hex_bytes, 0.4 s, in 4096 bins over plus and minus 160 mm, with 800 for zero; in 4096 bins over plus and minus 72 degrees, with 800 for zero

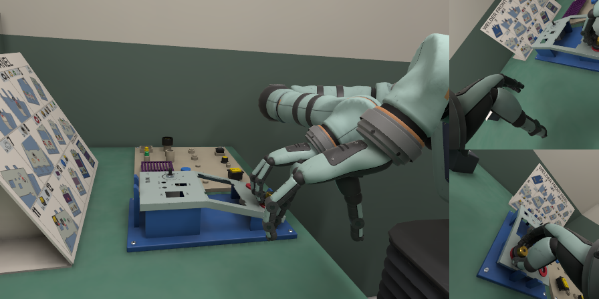R 98 246 529, -24 97 -6, -97 -24 0, 23, tips 13 22 104, 20 58 105, 5 58 105. L 114 190 332, 0 100 0, 100 0 -2, 81, tips 13 10 103, 17 -88 105, 3 -88 105. Base. Camera 294, 2 29 96, 100 -7 0

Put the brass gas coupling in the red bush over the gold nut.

7F27F17D98067FF58AA687F579381180D852807800850810800800800800800800000800800800800800800800800800800800800
